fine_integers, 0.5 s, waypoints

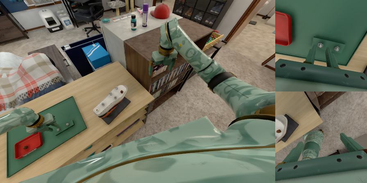R 441 -269 314, 0 0 -100, 0 -100 0, 110. L 401 429 69, -1 -1 -100, 32 -95 0, 28. Base. Camera 91 -22 712, 53 -17 -83, -31 -95 0
44066,-26882,31376,31415,0,-9,11000,40070,42907,6936,30937,5162,-135,2822,0,0,0

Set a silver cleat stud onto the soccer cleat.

44056,-26885,31374,31418,0,-2,11000,39776,42954,3397,30914,5142,-134,2821,1,-1,-1
